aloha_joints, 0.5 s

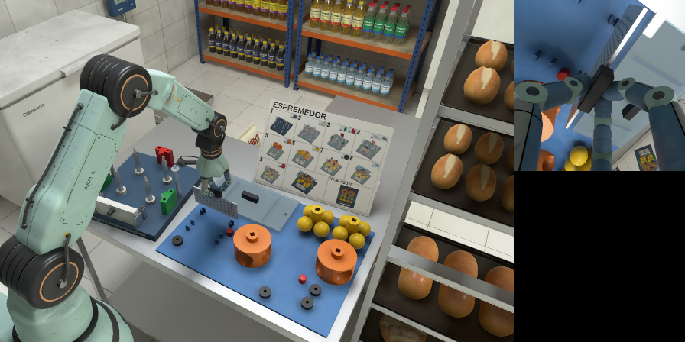R joints 3 32 99 1 41 -4, 502 -28 133, 1 0 -100, 100 0 1, 8, tips 0 -16 146, 6 8 142, -5 8 142. Torso joints 273. Base. Camera -236 -592 1022, 65 37 -66, 50 -87 1
[0.053, 0.563, 1.720, 0.012, 0.714, -0.062, 0.05, 0.000, -0.016, 0.146, 0.006, 0.008, 0.142, -0.005, 0.008, 0.142, 0.273, 0.000, 0.000, 0.000]

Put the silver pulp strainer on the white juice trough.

[-0.058, 0.352, 1.772, -0.008, 0.877, 0.025, 0.03, 0.000, 0.005, 0.133, -0.010, -0.006, 0.128, 0.011, -0.007, 0.128, 0.273, 0.000, 0.000, 0.000]
